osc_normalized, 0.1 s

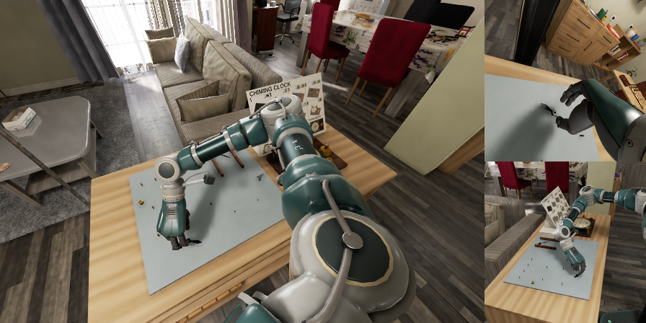R 389 -118 63, -1 0 -100, -65 76 0, 31, tips 15 24 124, 24 70 125, 6 69 125, -10 40 66, -21 39 59. Base. Head -49 47. Camera 106 -64 643, 45 -51 -73, -75 -66 0

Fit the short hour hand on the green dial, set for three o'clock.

[0.001, 0.000, -0.023, 0.000, 0.000, 0.000, 0.39, 0.000, 0.010, 0.000, 0.000, 0.000, 0.000, 0.000, -0.009, 0.000, 0.000, 0.000, 0.000, 0.000, 0.000, 0.000, 0.000, 0.000, 0.000, 0.000, 0.000]
